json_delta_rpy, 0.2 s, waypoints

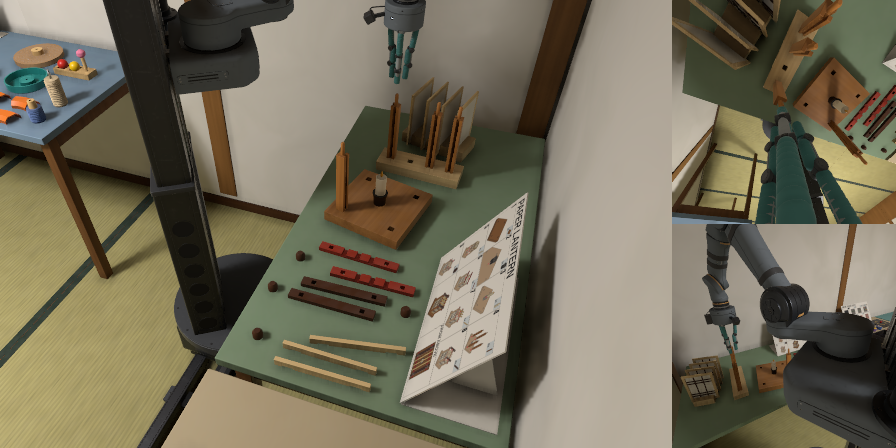R 532 -3 303, -1 -1 -100, 55 -84 0, 25. Base. Camera 46 -1245 999, 18 70 -69, 97 -24 0

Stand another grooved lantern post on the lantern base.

{"arm": {"position": {"x": 2.8, "y": 1.3, "z": -23.5}, "rotation": {"roll": 0.3, "pitch": -0.7, "yaw": 2.9}}, "base": {"forward": 0.1, "left": 0.0, "turn_left": 0.0}}
